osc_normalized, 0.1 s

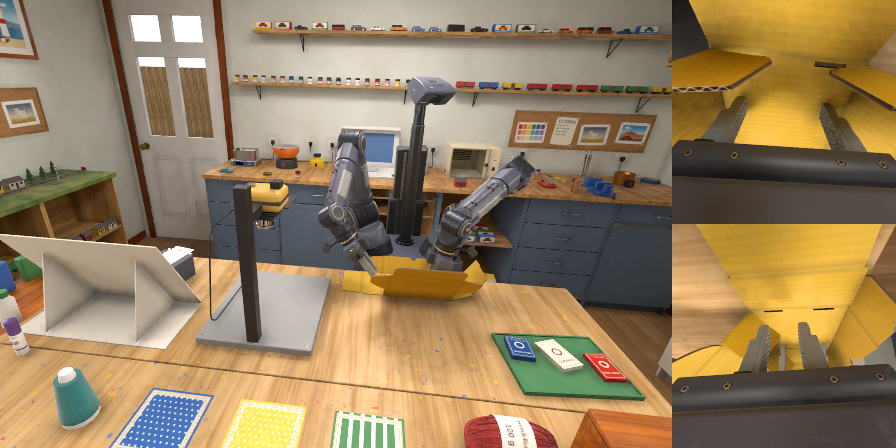R 456 -155 57, 13 64 -76, -99 9 -10, 30. L 445 41 16, 0 -20 -98, 100 1 0, 80. Base. Camera 1434 -185 627, -92 -9 -39, -11 99 3

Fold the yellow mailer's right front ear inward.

[-0.089, -0.095, -0.011, -0.040, 0.022, 0.016, 1.00, 0.000, 0.000, 0.000, 0.000, 0.000, 0.000, -0.46, 0.000, 0.000, 0.000]
